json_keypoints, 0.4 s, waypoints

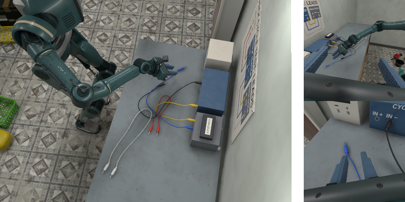R 617 -65 888, 64 47 -62, 60 -80 1, 29. L 372 218 1183, 26 -94 -22, -96 -22 -20, 110. Base. Camera 711 -874 2043, -12 47 -88, 97 23 -1
{"right": {"points": [541.2, -120.6, 961.9, 603.0, -45.2, 887.8, 632.0, -84.2, 888.3]}, "left": {"points": [340.6, 331.1, 1209.0, 309.7, 204.0, 1170.4, 434.0, 232.5, 1195.7]}, "base": [0.0, 0.0, 0.000]}

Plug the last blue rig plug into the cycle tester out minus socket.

{"right": {"points": [539.8, -115.1, 960.4, 599.4, -37.7, 886.6, 629.4, -75.8, 886.8]}, "left": {"points": [340.5, 331.1, 1209.1, 309.7, 203.9, 1170.4, 433.9, 232.5, 1195.8]}, "base": [0.2, 0.0, 0.000]}
